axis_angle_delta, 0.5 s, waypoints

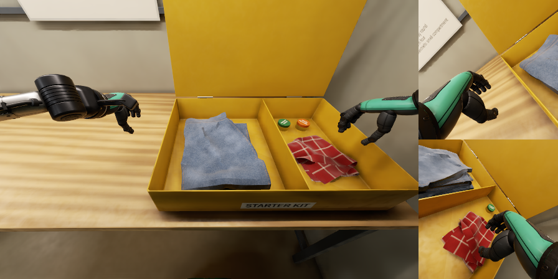R 486 -427 986, -1 0 -100, 90 43 -1, 48, tips 15 17 124, 21 78 125, 4 81 125, -13 81 122, -27 82 109. L 547 243 987, 25 0 -97, -97 0 -25, 50, tips 15 -14 124, 21 -79 125, 4 -79 125, -12 -79 121, -28 -82 110. Base. Head 0 35. Camera 151 0 1281, 73 0 -69, 0 -100 0

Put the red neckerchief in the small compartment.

right position: 1.6 0.7 0.1; rotation: 0.00 -0.02 -1.00 15.3; gripper: 4.6; thumb: 0.0 0.0 0.0; index: 0.0 -0.1 0.0; middle: 0.0 -0.4 0.0; ring: 0.0 -0.3 0.0; little: 0.0 -0.3 0.0
left position: 0.0 0.0 0.0; gripper: 5.0; thumb: 0.0 0.0 0.0; index: 0.0 -0.1 0.0; ring: 0.0 0.0 0.0; little: 0.0 0.0 0.0
base: 0.0 0.0 0.0
